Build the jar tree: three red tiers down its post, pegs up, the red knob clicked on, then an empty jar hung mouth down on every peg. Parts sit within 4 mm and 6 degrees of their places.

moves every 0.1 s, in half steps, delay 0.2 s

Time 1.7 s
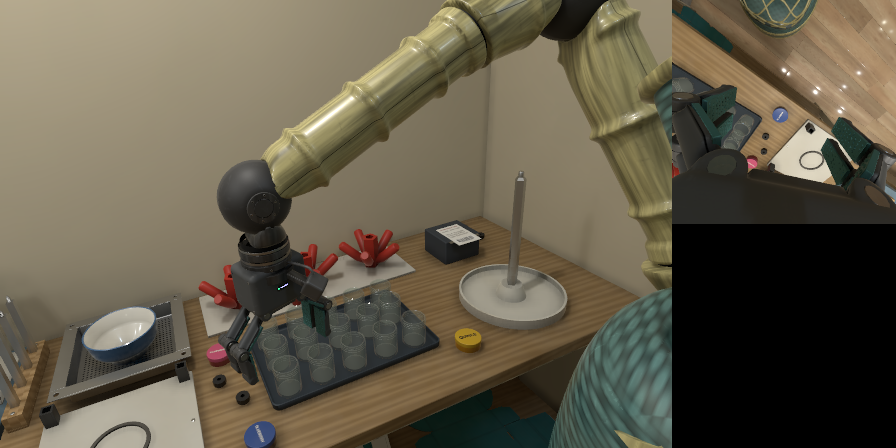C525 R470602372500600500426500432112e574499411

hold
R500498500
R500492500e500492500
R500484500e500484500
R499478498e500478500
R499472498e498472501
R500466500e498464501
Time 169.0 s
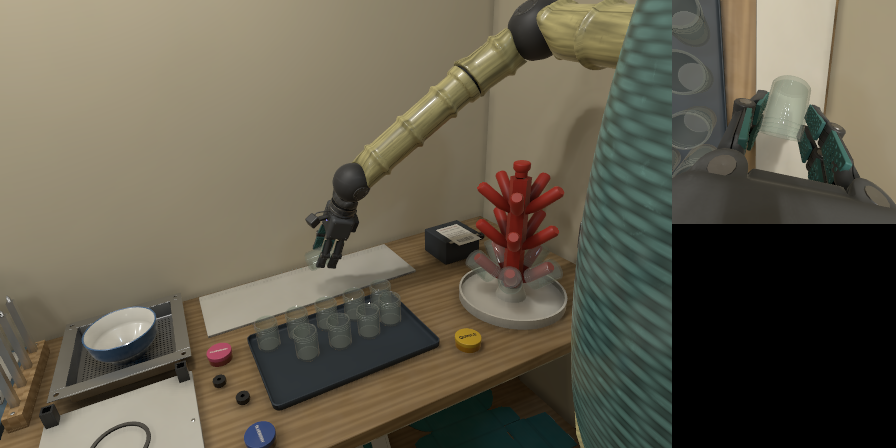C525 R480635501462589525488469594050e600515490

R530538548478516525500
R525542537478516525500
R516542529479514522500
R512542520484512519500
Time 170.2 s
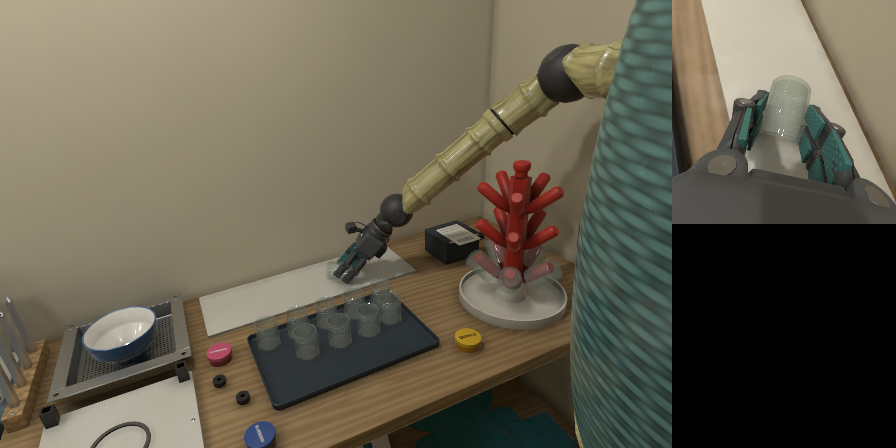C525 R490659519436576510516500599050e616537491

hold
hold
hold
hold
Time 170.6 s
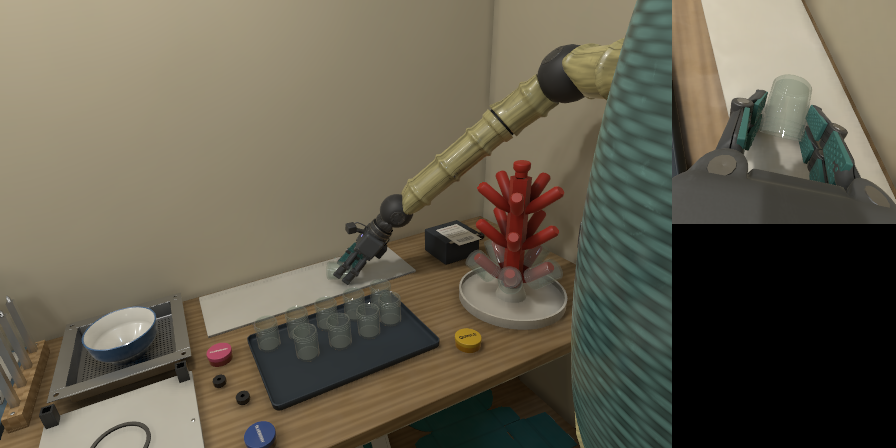C525 R491659519436576510516500599062e616537491

R498496499499500496500
R496494501499500490500
R492496502498500480500
R490498501496500472500
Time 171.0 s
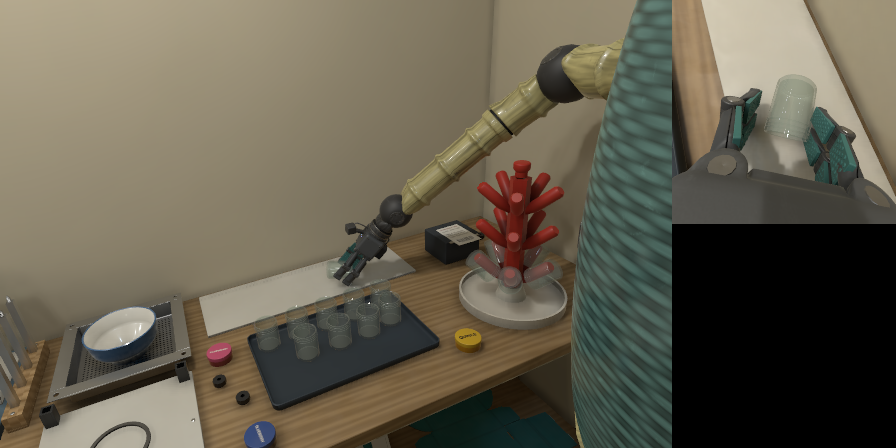C525 R490659518437577510516500599066e615536491

R487500499495500468500
R487500499494500464500
R488500501494500462500
R488500501494500462500
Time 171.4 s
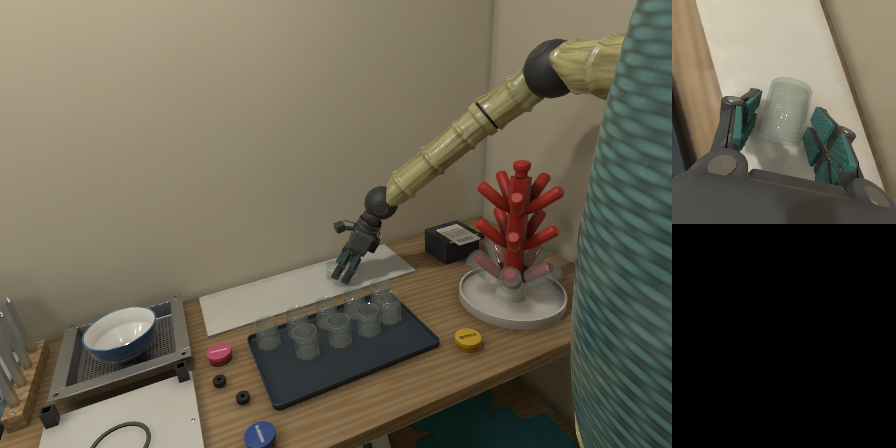C525 R488659519453588508516500599066e607533491

R488500501496500464500
R486500502496500464500
R488500501494500462500
R488502501494500462500
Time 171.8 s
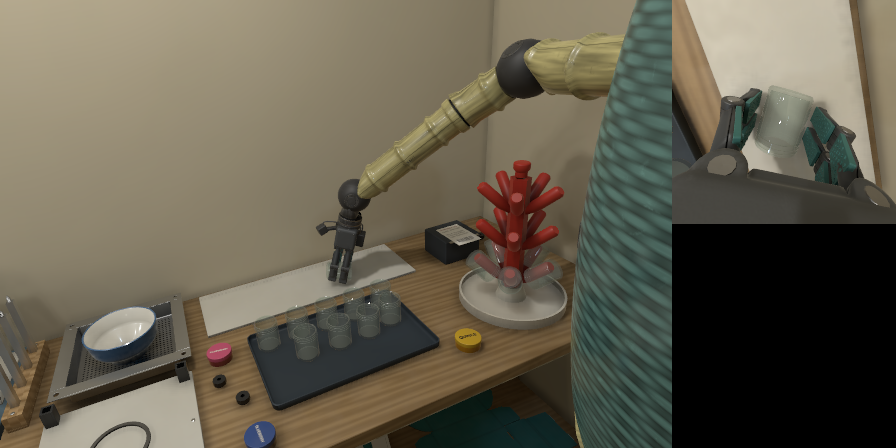C525 R486659519478597504516500599066e591532488

R488502501497500466500
R490502501498500469500
R494500500498500478500
R496500499498500486500
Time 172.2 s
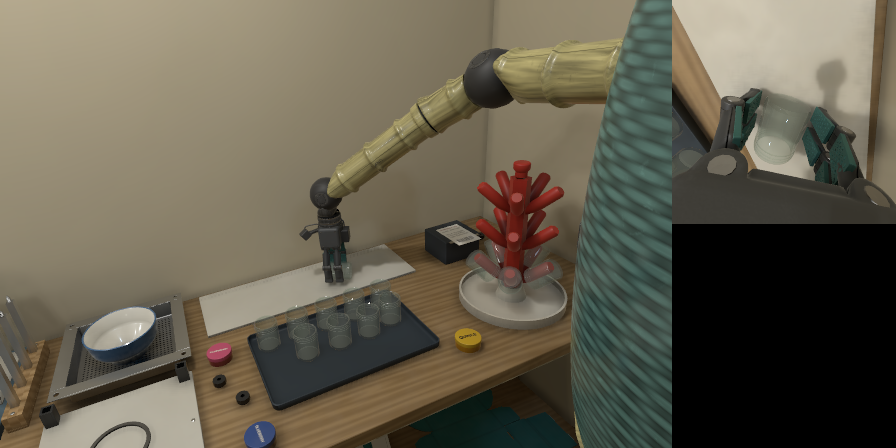C525 R483660520505600499515500599066e573535483

R498500501500500492500
hold
hold
R500498500500500500475
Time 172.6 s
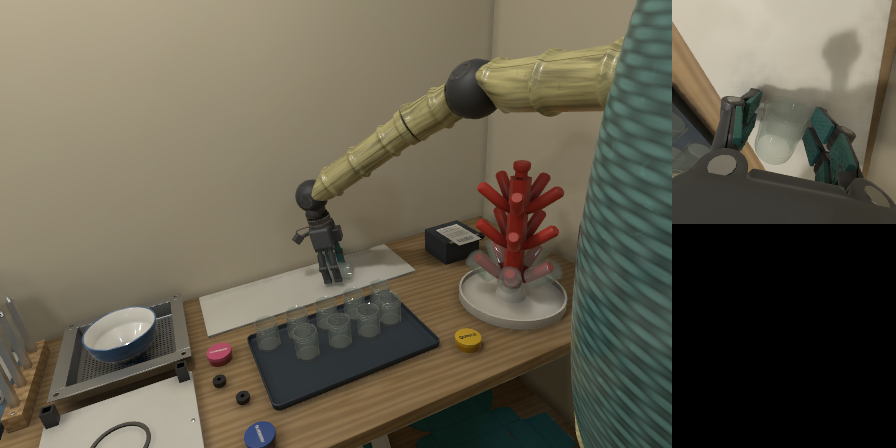C525 R482660520517599497516500599066e564538479

hold
hold
hold
hold
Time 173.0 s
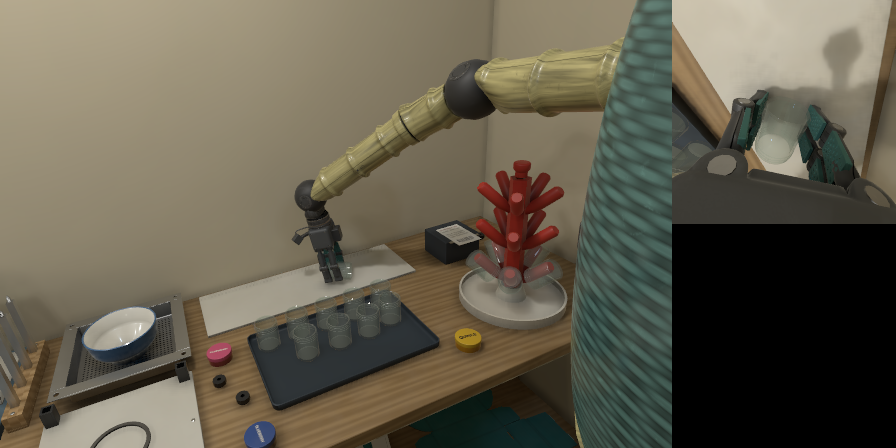C525 R482660520517598497515500599051e564538479

hold
R500488500
R500472500502502501500
R502456499506506500500
R504448499512512497500
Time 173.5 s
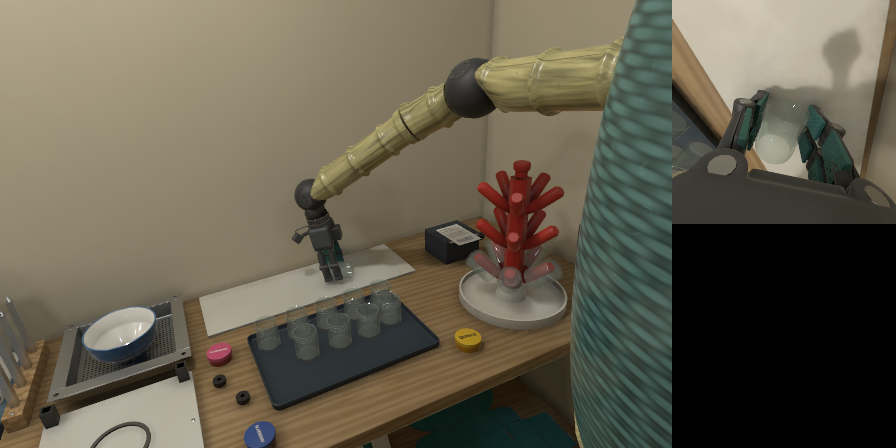C525 R482659520517598497515500599050e564537479

R510450497517520493500
R518458497521526492500
R524462497523526492500
R529464498523526492500
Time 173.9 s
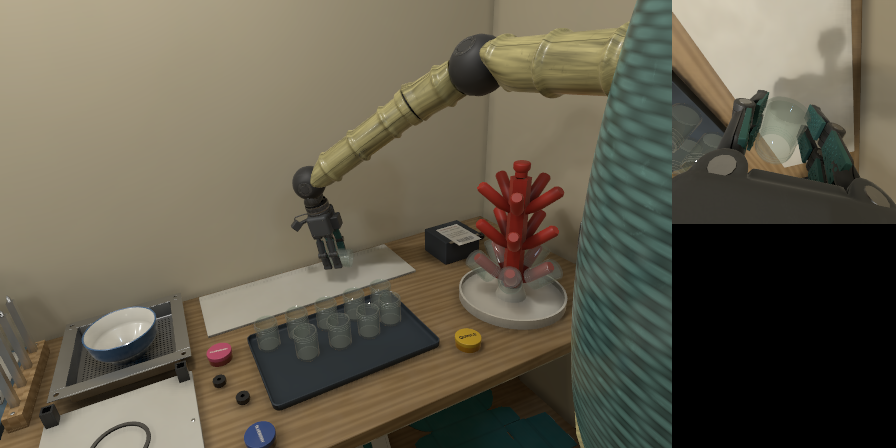C525 R484648520520598506527489596050e567527481

R535464499523528492500
R539466499525528491500
R541468499524526489500
R545468498524528489500
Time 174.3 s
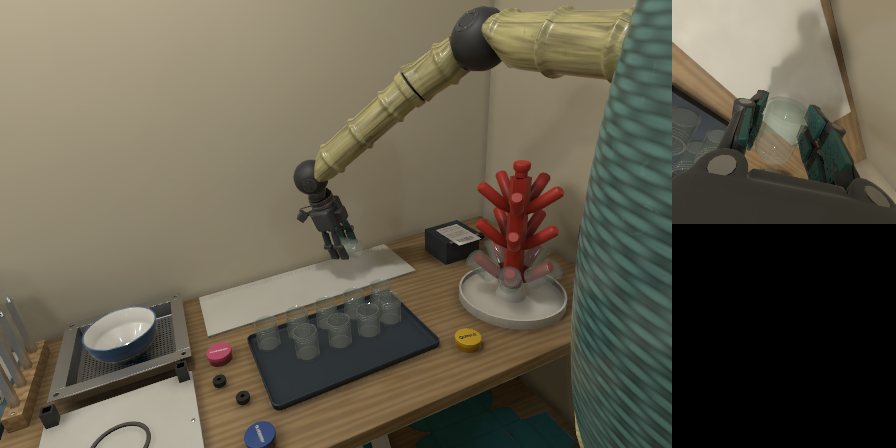C525 R491640520527594518545471584050e567515481

R548466499522528490500
R552466500524526489500
R554468501524526489500
R557468503524528489500
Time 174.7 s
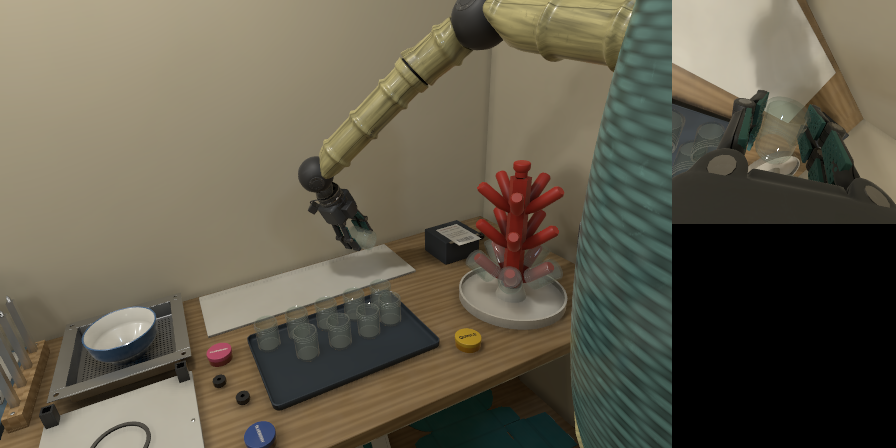C525 R501633520539588528558453566050e567505480

R559470502524528489500
R561468504523526487500
R566468505523526487500
R566468505523526487500
